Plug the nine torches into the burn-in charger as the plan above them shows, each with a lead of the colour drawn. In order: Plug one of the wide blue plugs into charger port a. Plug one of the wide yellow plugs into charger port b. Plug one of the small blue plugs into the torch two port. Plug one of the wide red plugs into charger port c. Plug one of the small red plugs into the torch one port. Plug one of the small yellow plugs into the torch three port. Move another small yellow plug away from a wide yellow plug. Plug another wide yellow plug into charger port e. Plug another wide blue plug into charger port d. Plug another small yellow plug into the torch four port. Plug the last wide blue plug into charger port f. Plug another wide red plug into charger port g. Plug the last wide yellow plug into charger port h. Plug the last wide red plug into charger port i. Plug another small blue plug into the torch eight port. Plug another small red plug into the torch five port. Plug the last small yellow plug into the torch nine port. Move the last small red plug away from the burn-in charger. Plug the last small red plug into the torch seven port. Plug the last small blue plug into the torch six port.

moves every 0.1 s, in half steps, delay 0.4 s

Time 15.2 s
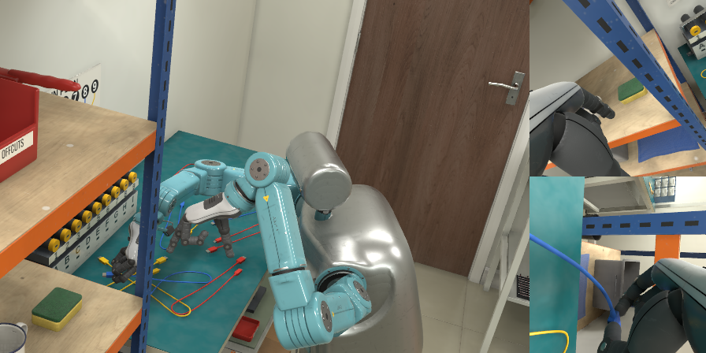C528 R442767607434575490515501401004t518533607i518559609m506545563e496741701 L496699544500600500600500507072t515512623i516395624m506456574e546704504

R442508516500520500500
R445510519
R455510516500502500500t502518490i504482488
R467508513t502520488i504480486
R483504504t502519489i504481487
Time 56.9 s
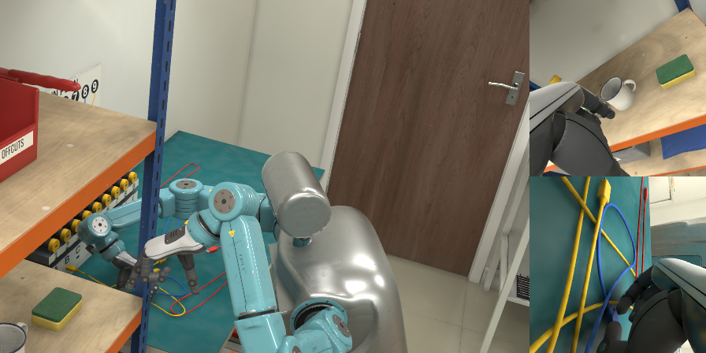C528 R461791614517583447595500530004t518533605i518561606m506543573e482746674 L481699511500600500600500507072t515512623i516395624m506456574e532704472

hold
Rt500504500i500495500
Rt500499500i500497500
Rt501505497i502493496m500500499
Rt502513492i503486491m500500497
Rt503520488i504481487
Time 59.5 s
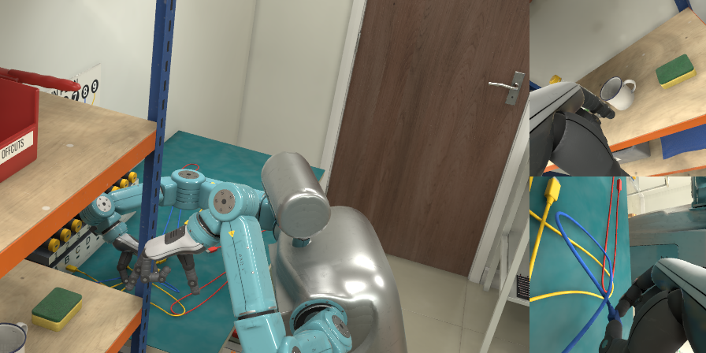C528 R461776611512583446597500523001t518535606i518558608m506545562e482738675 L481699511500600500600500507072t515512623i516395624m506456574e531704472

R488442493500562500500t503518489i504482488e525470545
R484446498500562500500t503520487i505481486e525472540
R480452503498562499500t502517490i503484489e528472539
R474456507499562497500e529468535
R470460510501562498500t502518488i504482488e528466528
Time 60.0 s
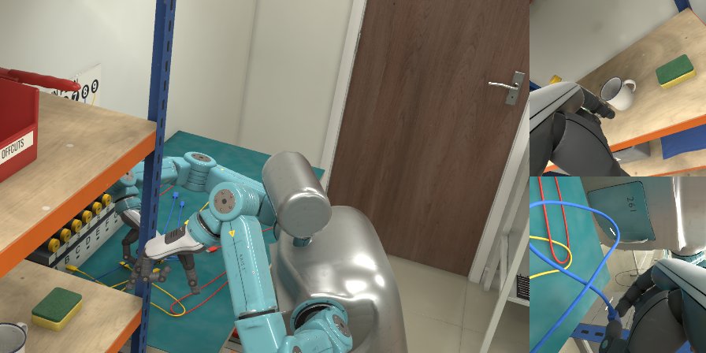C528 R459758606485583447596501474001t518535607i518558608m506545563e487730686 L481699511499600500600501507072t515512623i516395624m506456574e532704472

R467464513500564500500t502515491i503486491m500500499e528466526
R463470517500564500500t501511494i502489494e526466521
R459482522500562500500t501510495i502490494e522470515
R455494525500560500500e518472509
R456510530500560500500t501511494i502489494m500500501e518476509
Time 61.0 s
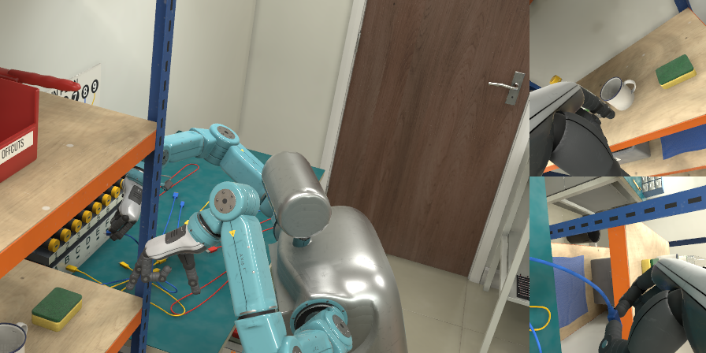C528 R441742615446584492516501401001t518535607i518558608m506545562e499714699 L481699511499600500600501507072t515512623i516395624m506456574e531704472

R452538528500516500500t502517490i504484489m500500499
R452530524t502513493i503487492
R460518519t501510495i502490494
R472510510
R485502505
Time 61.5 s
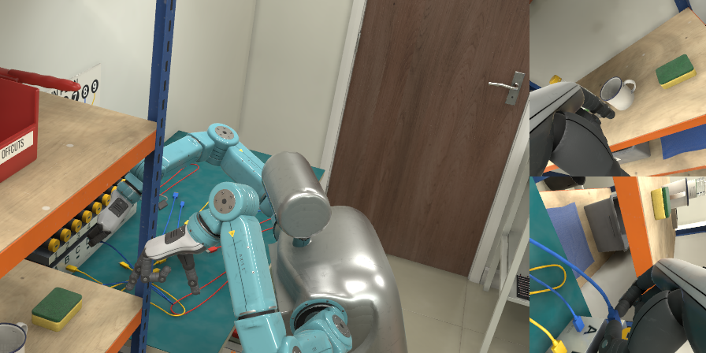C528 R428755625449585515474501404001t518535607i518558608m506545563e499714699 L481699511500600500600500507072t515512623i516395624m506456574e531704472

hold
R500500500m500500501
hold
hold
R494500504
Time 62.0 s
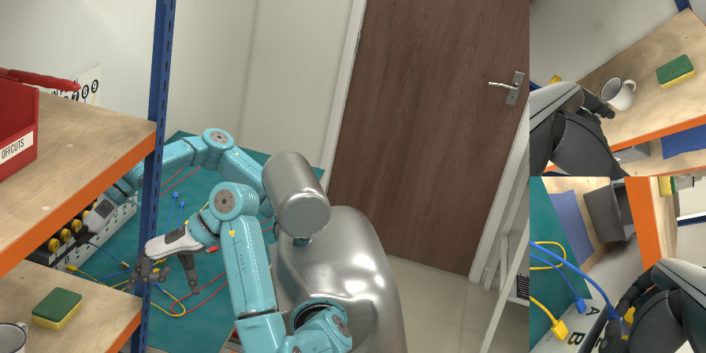C528 R420759628449584515473501404001t518535607i518558608m506545562e497717698 L481699511499600500600501507072t515512623i516395624m506456574e531704472

R486498507501498503500
R481498510501496503500
R479500509501496503500
R483500506
R488500504
hold
Rt500511494i502489494
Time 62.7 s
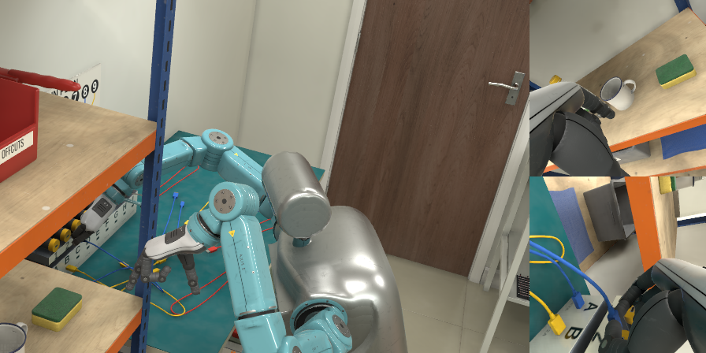C528 R418759629448584515474501403001t518535607i518558608m506545563e496718698 L481699511499600500600501507072t515512623i516395624m506456574e531704472

Rt501513493i503488493
Rt501515491i503486491
R497500501t501517490i502484489
Rt502515491i498486490
Rt502512493i500488492
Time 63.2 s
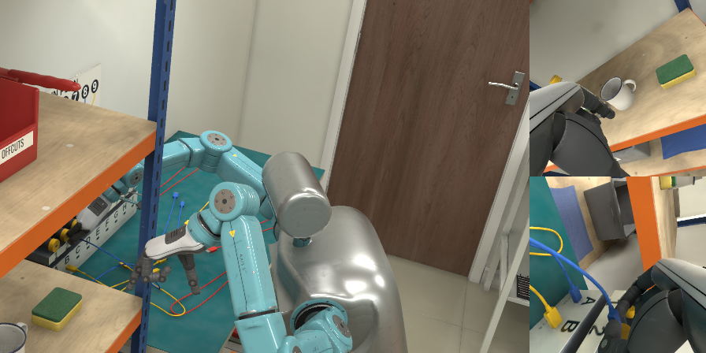C528 R415759630447583515475501403001t518535607i518558608m506545563e496719697 L481699511499600500600501507072t515512623i516395624m506456574e532704472

Rt503514492i502486491
Rt502517490i503484489
Rt502518489i504483488
R499500502503500497500t503520487i504481486
R497500501510500496500e495482485
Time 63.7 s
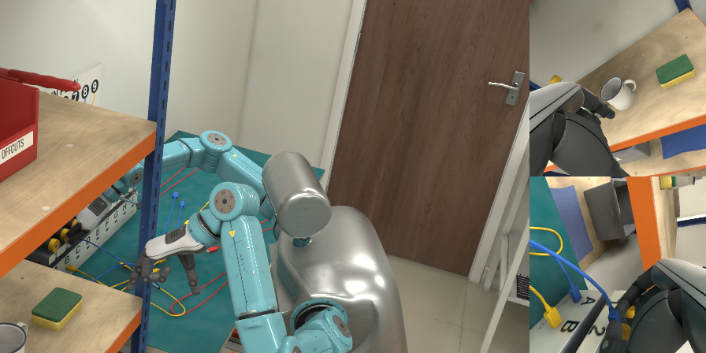C528 R415759630447583515475501403001t518535606i518558608m506545563e496719697 L481699511499600500600501507072t515512623i516395624m506456574e532704472

R496500500510500497500t503520487
R495502502i504481487
R494502504503500499500
R493502506
R491502505
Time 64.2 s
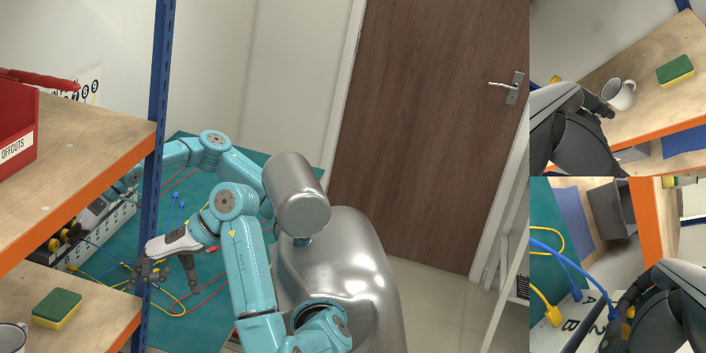C528 R415759630448584517475505403001t518535606i518558608m506545563e495717695 L481699511499600500600501507072t515512623i516395624m506456574e532704472

R491504505
hold
hold
R491504507493498506500
R490506509489496511500
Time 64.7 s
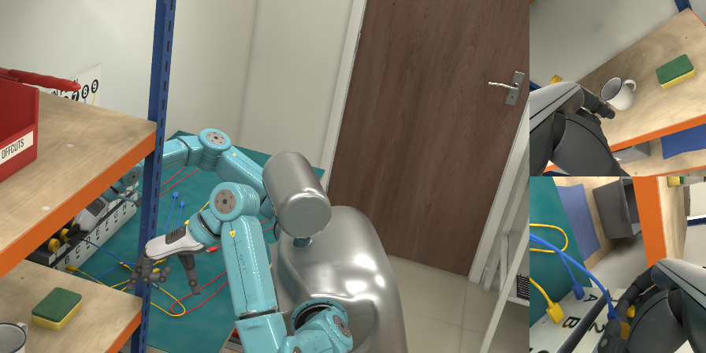C528 R415758630449584519475507403001t519535606i519558608m506545563e494716694 L481699511499600500600501507072t515512623i516395624m506456574e532704472

hold
R491504507497500503500
hold
hold
R489504506504500501500
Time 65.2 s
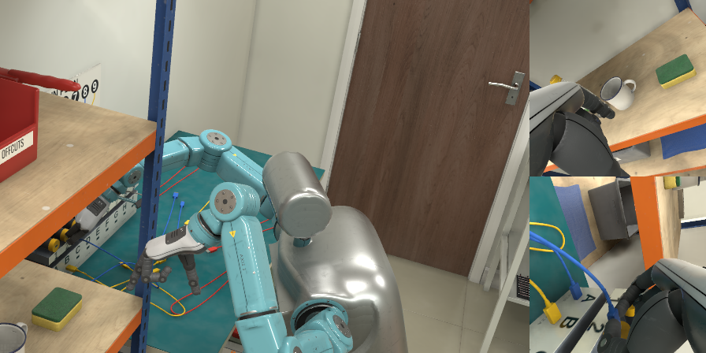C528 R414758630446583516476504403001t519535606i519558608m506545563e496718696 L481699511499600500600501507072t515512623i516395624m506456574e532704472

R486506507507500503500
hold
hold
hold
hold
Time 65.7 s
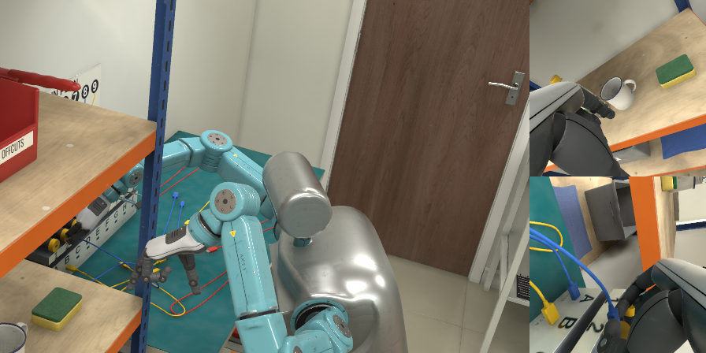C528 R414758631444581514478502403001t520535606i519558608m506545563e496718697 L481699511499600500600501507072t515512623i516395624m506456574e532704472

R489504506500502500500t499520488i504481486
R486504507500504500500
hold
hold
hold
hold
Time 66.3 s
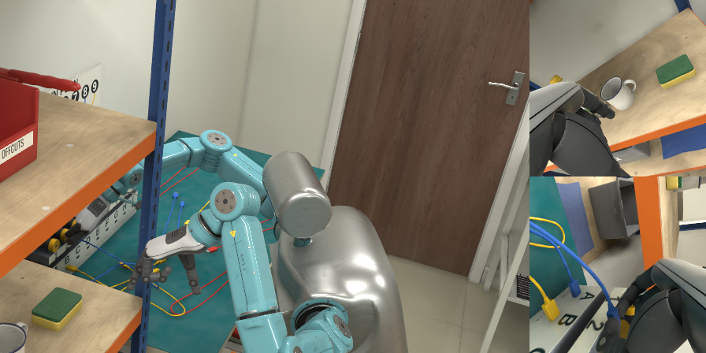C528 R414759631443581516477503403001t521535606i519558608m506545563e496718696 L481699511499600500600501507072t515512623i516395624m506456574e532704472

R489504506
R488504508
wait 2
R493504506
R499504504t498515492i503485490
Rt499505497i501494497
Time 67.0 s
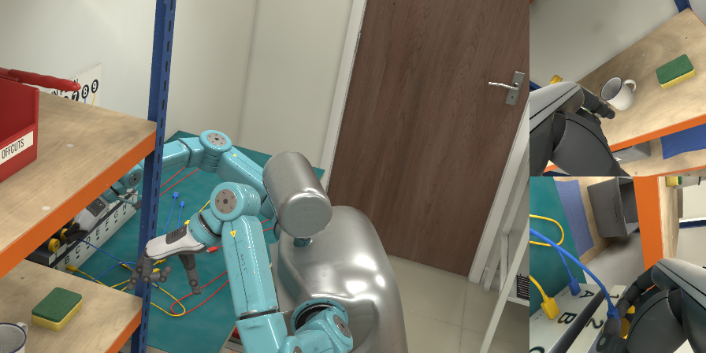C528 R413759631443581517476503403001t521535606i518558608m506545563e495718696 L481699511499600500600501507072t515512623i516395624m506456574e532704472

Rt500499500i500501500
Rt500498500
Rt501497501i500502500
R499502502t501497501i500502500
Rt500495501i499506500m500499502
Rt498497500m500499505
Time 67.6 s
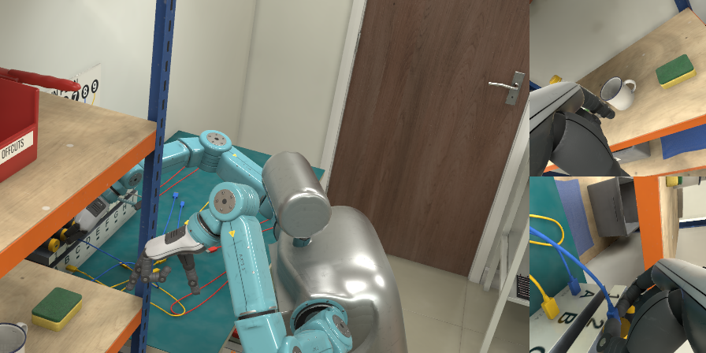C528 R413759631443580517476503403001t520535606i518558608m506545563e495718696 L481699511499600500600501507072t515512623i516395624m506456574e531704472

Rt497498500m500500506
Ri500501500m500500506
Rm500500506
R505494498i500499500m500499505
R512486496
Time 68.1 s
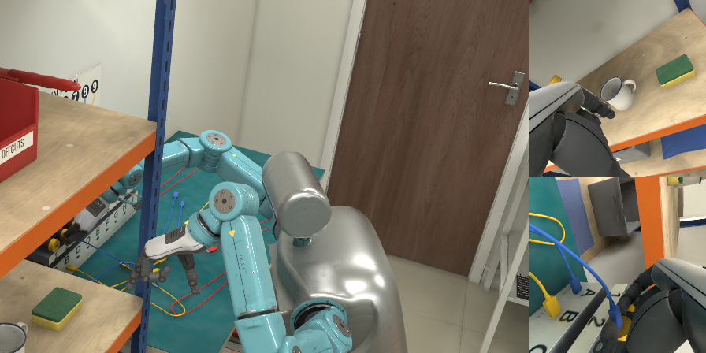C528 R413759632443581517476504403009t520530607i518564608m506544565e495718697 L481699511499600500600501507072t515512623i516395624m506456574e531704472

R527482491
R542482487m500500501
R559482481
R572482475t499497500i500502500e523476513
R578486473t499495500i500504499
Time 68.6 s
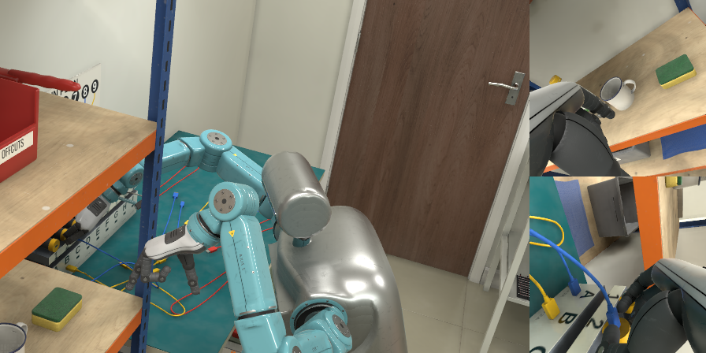C528 R414758631443581517476504403010t518530607i518565608m506544573e496717697 L481699511500600500600500507072t515512623i516395624m506456574e532704472

R577488475500500500500
R567490477
R554492483
R537494487
R525498491
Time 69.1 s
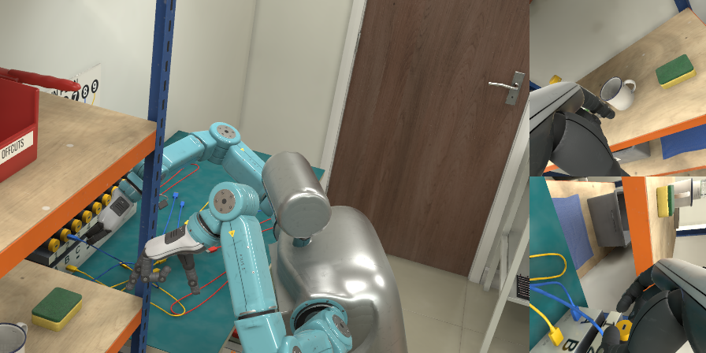C528 R430753626443580517476503403012t517527607i518566608m506544574e501713701 L481699511500600500600500507072t515512623i516395624m506456574e532704472

hold
hold
R500500500
hold
hold
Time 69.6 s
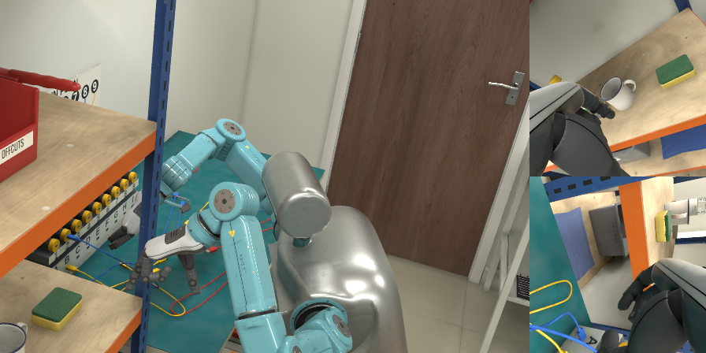C528 R443751621443580517476503403016t517525607i517569607m506544574e504711703 L481699511500600500600500507072t515512623i516395624m506456574e532704472

R500494500e497506501 L502494501
R503478499e490522503 L504478500e506482502
R504460500501500503500e487530499 L506460500499500502500e507466505
R504448501e489524496 L506450502e506458507
R499448502e492516488 L502450501e503454510
R497456501e493514484 L496456499e503458510
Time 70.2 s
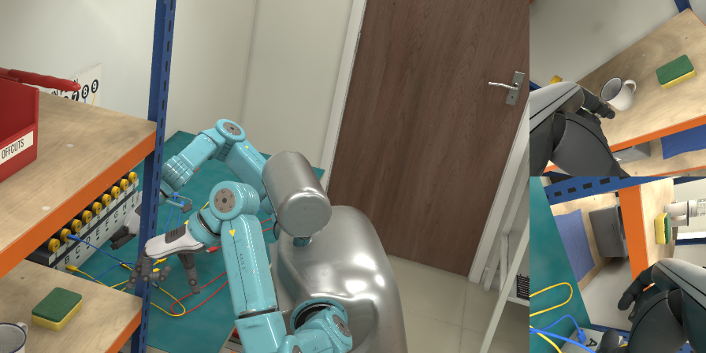C528 R444750621443580517476504403016t517525607i517569607m506544574e504711703 L481698511500600500600500507072t515512623i516395624m506456574e532704472

R496468499e494516483 L494466500e504464506
R496484499501500498500e494526483 L494484500501500498500e504478501
R496498499e494526489 L494498500
Re495516496
hold
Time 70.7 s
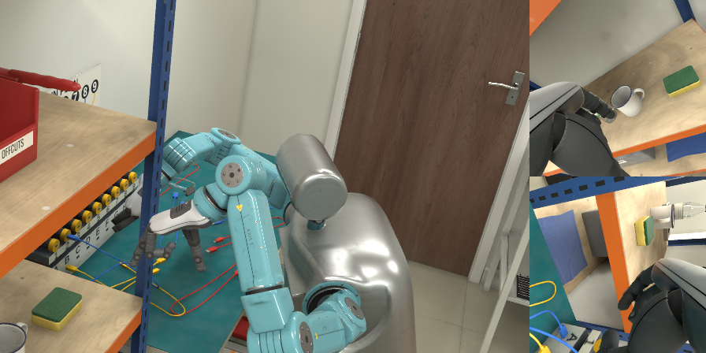C528 R444737621442580517476504403016t517525607i517569607m506544574e501717701 L482685511499600500600501507072t515512623i516395624m506456574e533693474

hold
R502498501
B499498500
B495491500
B488479500
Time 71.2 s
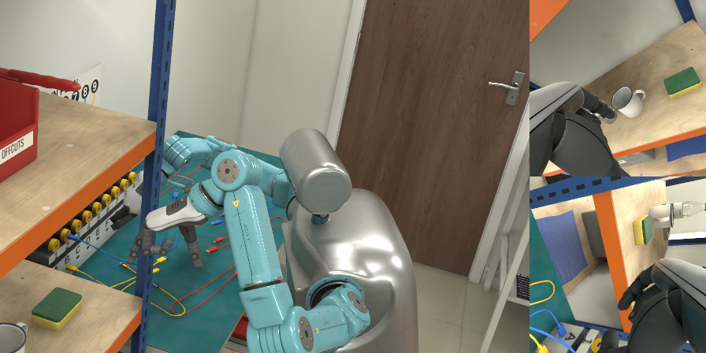C528 R443736621443580517476504403016t517525607i517569607m506544574e500721698 L481684511500600500600500507072t515512623i516395624m506456574e533690474

B480466500
B475457500
B473454500
R500500500498500499500 B475456500
B479463500
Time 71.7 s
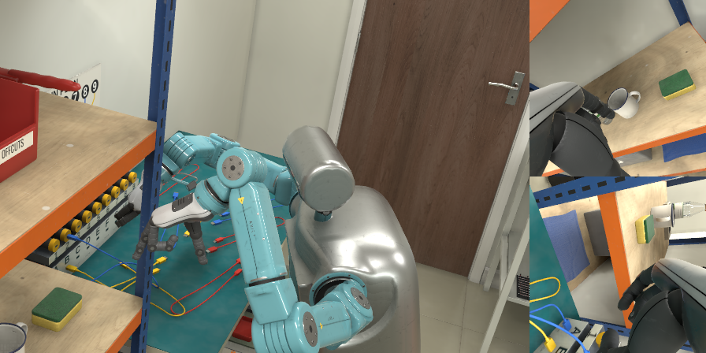C528 R446737627443580518476504403016t517525607i517569607m506544574e502721703 L484684517500600501600500507072t515512623i516395624m506456574e535690479

B486475500
B494489500
hold
hold
hold
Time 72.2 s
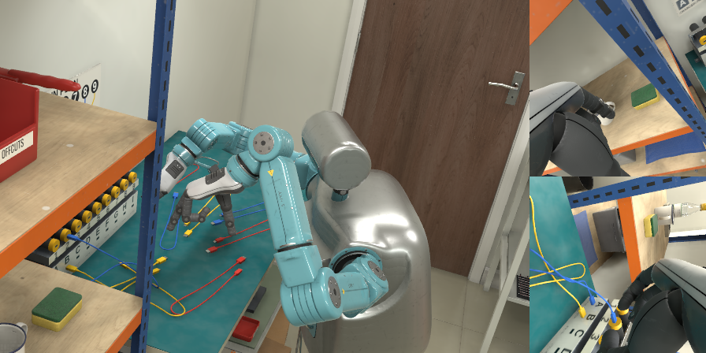C528 R458736651443580517476503403016t517525607i517569607m506544574e514721727 L495684541499600500600501507072t515512623i516395624m506456574e547690503

hold
hold
hold
R509506504
R521514506500502500500
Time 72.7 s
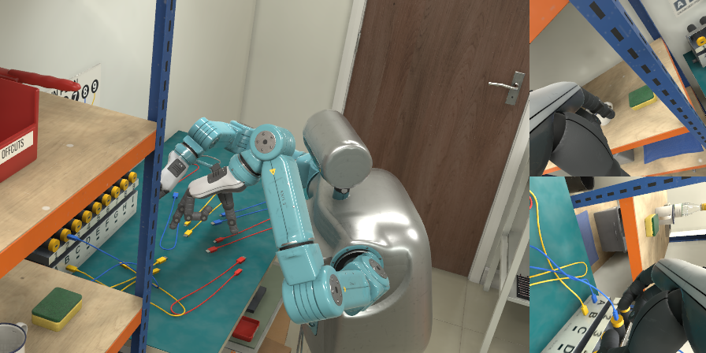C528 R459736653443580517476503403016t517525607i517569607m506544574e515721730 L496684543500600500600500507072t515512623i516395624m506456574e548690506

R532522511500508500500
R542530513500516500500
R551536514499528502500
R556540516501538503500
R557540514501546503500
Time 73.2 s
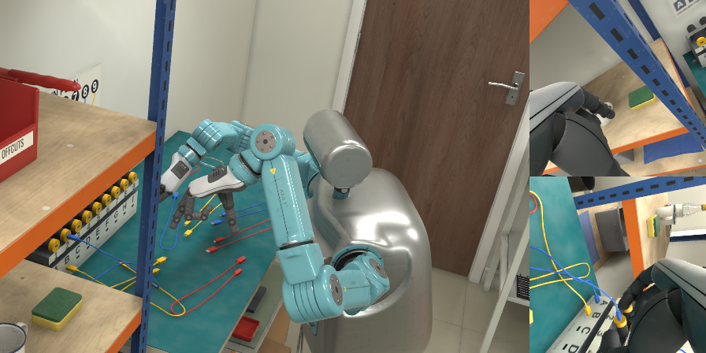C528 R462738654443580518475503403016t517525607i517569607m506544574e516722732 L496684543500600500600500507072t515512623i516395624m506456574e548690506

R555538513501554503500
R551534514501558503500
R547534512501560503500e459492441
R546534510504560501500e458468434
R544532509504560501500e462426427
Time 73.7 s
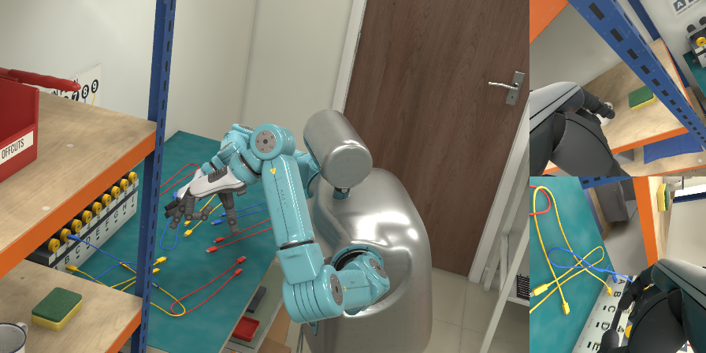C528 R476748659450579535446503416016t517525607i517569607m506544574e518725733 L496684543500600500600500507072t515512623i516395624m506456574e548690506

R544532509504560501500e472382424
R542532514504562501500e483380418
R541530516504562501500e491406415
R542530514504562501500e493440415
R542532514502562501500e496464423
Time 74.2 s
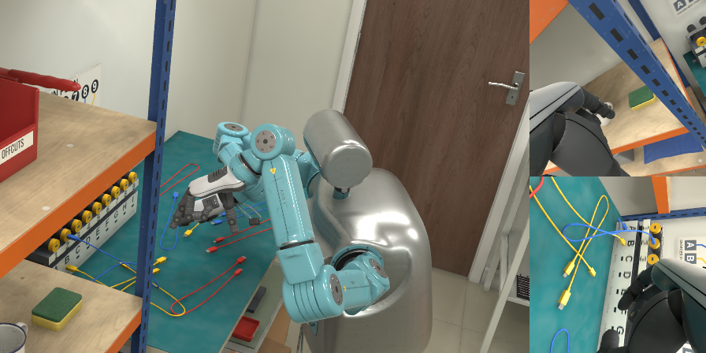C528 R488756662471578556413502451016t517525607i517569607m506544574e508719719 L496684543500600500600500507072t515512623i516395624m506456574e548690506

R545534516503560499500e499470437
R549538517503558499500e500478442
R553540519503554499500e500492452
R556542520503548499500e494510472
R560542522502540501500
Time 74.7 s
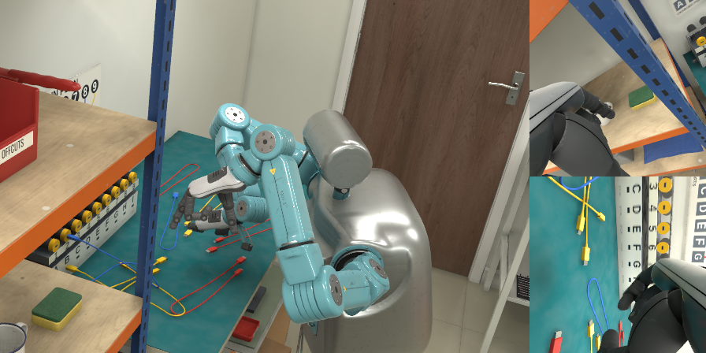C528 R502766667508575566401501511016t517525607i517569607m506544574e505697697 L496684543500600500600500507072t515512623i516395624m506456574e548690506

R558542521502528501500
R551538518501514498500
R538526513
R527516509500502500500
R514508503
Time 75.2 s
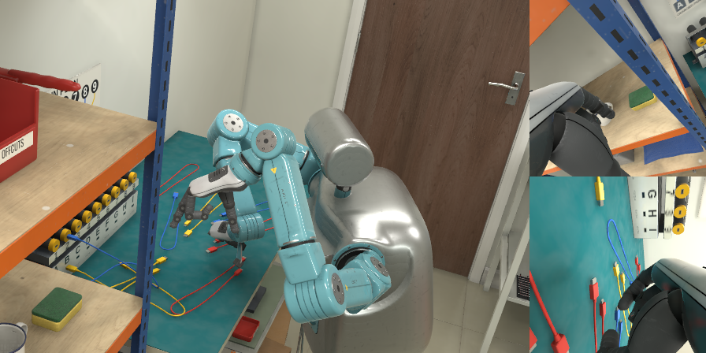C528 R516775672533573559413500549016t517525607i517569607m506544574e504697686 L496684543499600500600501507072t515512623i516395624m506456574e549690506

hold
hold
hold
R500500500
hold
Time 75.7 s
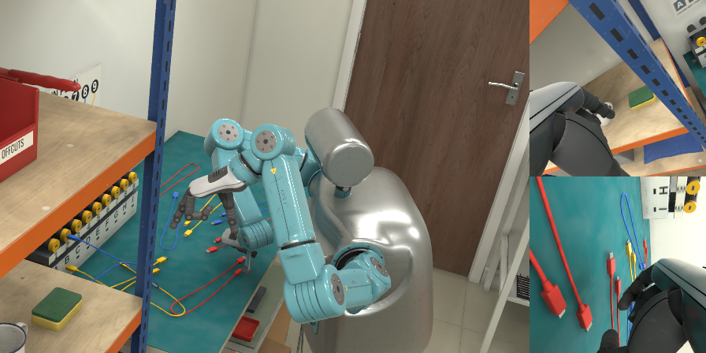C528 R525782675537573557417499555016t517525607i517569607m506544574e502703685 L496684543500600500600500507072t515512623i516395624m506456574e549690506

hold
R501502498
hold
R498500499
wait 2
R500510500
R501522498
R501534498
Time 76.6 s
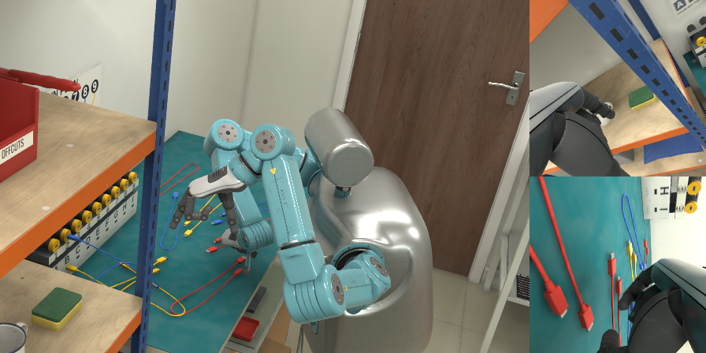C528 R525782675538573557417500555016t517525607i517569607m506544574e502703684 L496684543500600500600500507072t515512623i516395624m506456574e549690506

R500540500
R500534500
R500522500
R500512500
hold
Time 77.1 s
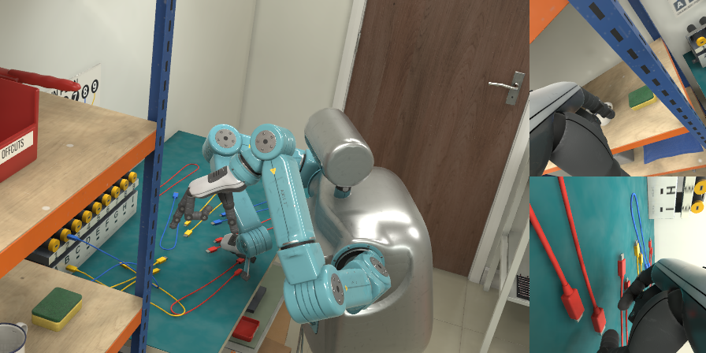C528 R525787675538573557417500555016t517525607i517569607m506544574e502706683 L496684543500600500600500507072t515512623i516395624m506456574e549690506

hold
Rt501503500i500498500
Rt501505500i500496500
hold
Ri500496500
Rt501502500i501496500
Ri501496500
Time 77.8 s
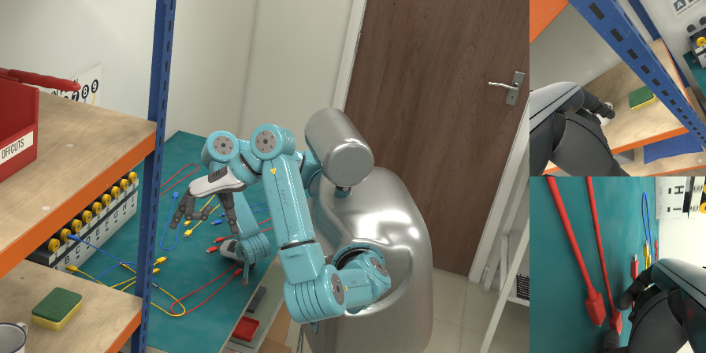C528 R525791675537573557417500555016t516525606i517569607m506544574e501711682 L496684543500600500600500507072t515512623i516395624m506456574e549690506

Rt501502500i501496500
Rt500503500i500496500
Ri500496500
Rt500503500i500496500
Rt501501499i500498499
Rt502509495i502491495m500500498
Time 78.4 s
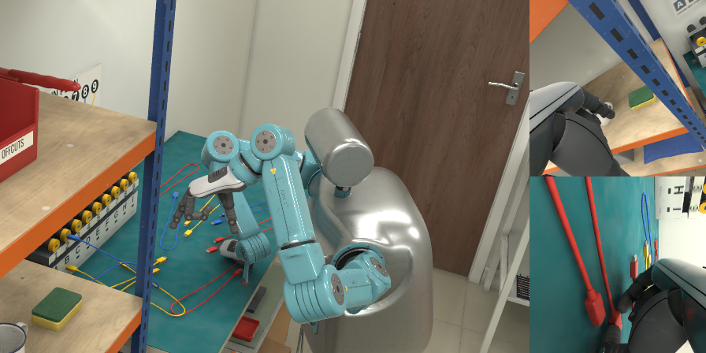C528 R525791675537573557417499555008t517530606i518563607m506544574e501711682 L496684543500600500600500507072t515512623i516395624m506456574e549690506

Rt502516491i503485491m500500497
Rt503518490i504483490m500500497
Rt502519490i503482489m500500497
Ri503481489m500500497
Rm500500497
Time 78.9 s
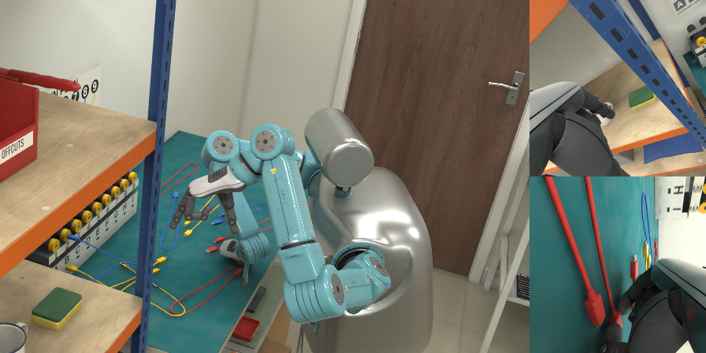C528 R525791675537573557417499555004t517533606i518560607m506544574e501711682 L496684543500600500600500507072t515512623i516395624m506456574e549690506

Rt503519489m500500497
R502502501
Rm500500497
hold
Rm500500497
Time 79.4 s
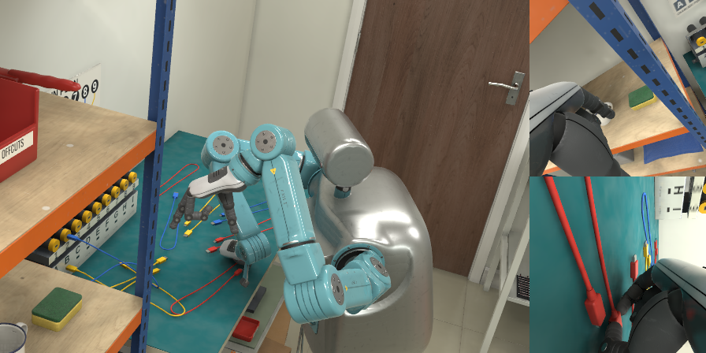C528 R525791675537573557417499555004t517533606i518560607m507544569e501710682 L496684543500600500600500507072t515512623i516395624m506456574e549690506

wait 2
R502492501m500501499
R500480500
R491462496t502518490i504483489m500501499
R480448492t501514492i503486492m500501498
R467436487500494500500t500510495i502490495
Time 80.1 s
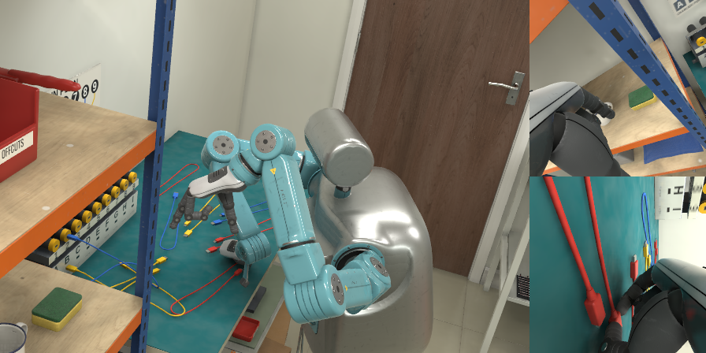C528 R525791675537573557417499555004t517533606i518560608m507544564e501710682 L496684543500600500600500507072t515512623i516395624m506456574e549690506

R454430480500488500500t500509495i502491495
R446426474500478500500e523428503
R442426473500468500500m500500501e533418494
R438432471500458500500e532428500
R438442471500454500500i502490494e525450514
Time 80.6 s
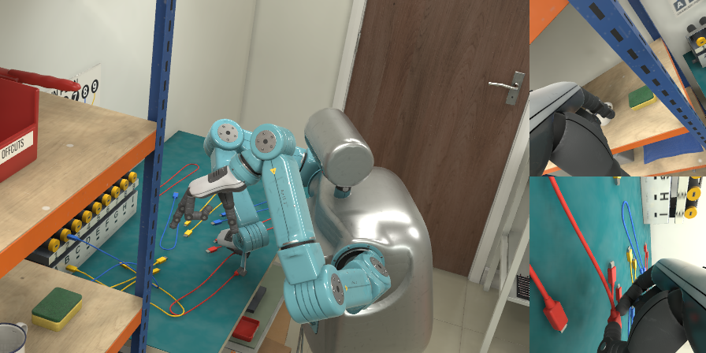C528 R521781673537573557416500554004t518533607i518560608m507545562e503702685 L496684543500600500600500507072t515512623i516395624m506456574e549690506

R436452470500450500500t501512494i502488493
R437462468500448500500t501514493i502486492
R437470468500448500500t502516491i502485490
R439476469498448499500t502517490i503483489
R438480471498446499500t503519489i502482488
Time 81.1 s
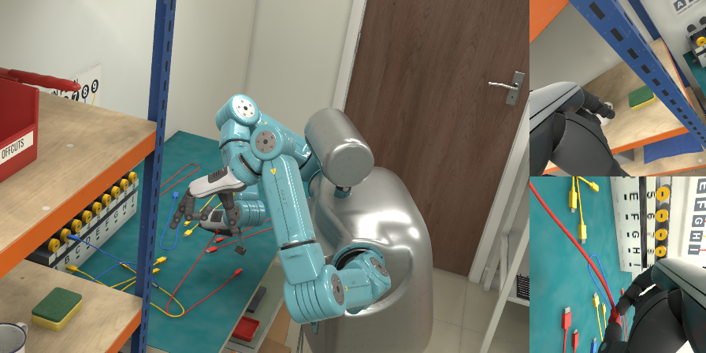C528 R505762666518573566403500526004t517533606i519560608m507545562e510684686 L496684543500600500600500507072t515512623i516395624m506456574e549690506

R438486471497444501500
R436490470497444501500
R436494470498446499500
R434498471498446499500
R431500473498446499500
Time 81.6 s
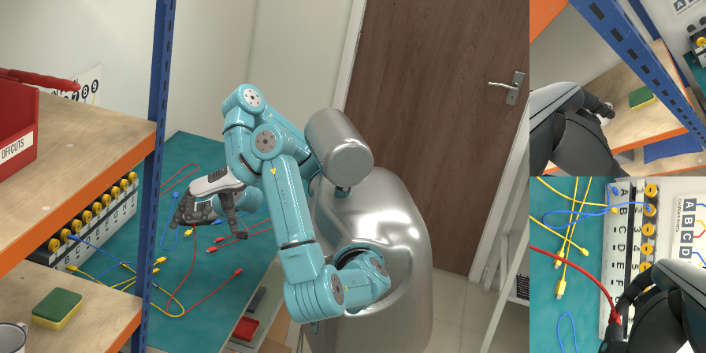C528 R489755658490574567401501483004t517533606i519560608m507545562e513680694 L496684543500600500600500507072t515512623i516395624m506456574e549690506

R429504472498448499500
R428506471498448499500
R423510471498450499500e497524525
R418516474498452499500
R413522476498458499500
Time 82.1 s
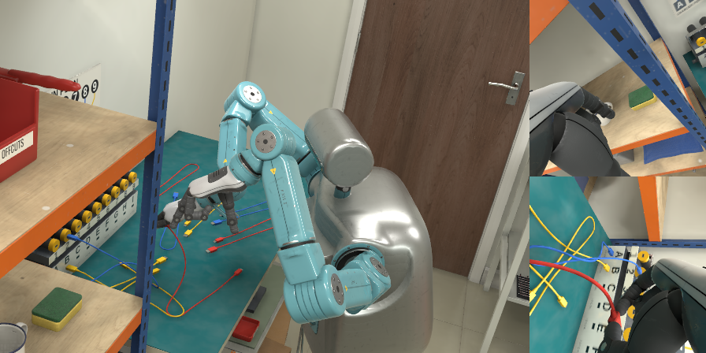C528 R470752650459574553421501438004t518533607i518560608m507545562e514684706 L496684543500600500600500507072t515512623i516395624m506456574e549690506

R411532480498464499500
R417538486498472499500
R426544496498482499500e477544482
R440548504e477556489
R455548510498498499500
